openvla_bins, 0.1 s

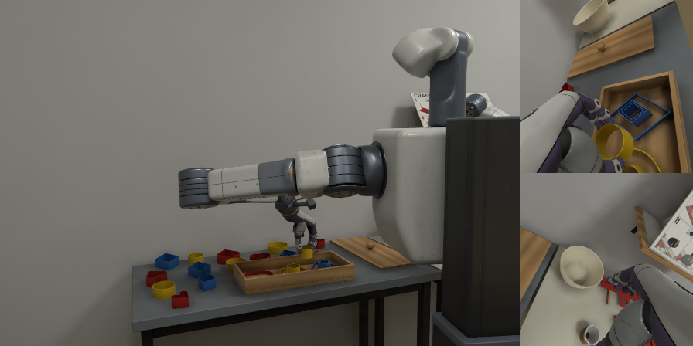R 657 -26 1367, 2 99 11, -6 -11 99, 96, tips 15 -12 123, 21 106 124, 4 106 125, -13 107 122, -28 104 102. L 149 244 1280, 3 99 11, -67 10 -73, 44, tips 15 -16 124, 24 -74 126, 7 -74 126, -10 -41 57, -22 -41 52. Base. Camera 1281, -3 -99 -11

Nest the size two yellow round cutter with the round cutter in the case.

128 128 128 128 128 128 255 128 128 128 128 128 128 128 128 128 128 128 128 128 128 128 122 130 125 128 128 128 76 128 128 128 128 128 128 128 128 128 128 128 128 128 128 128 128 128 128
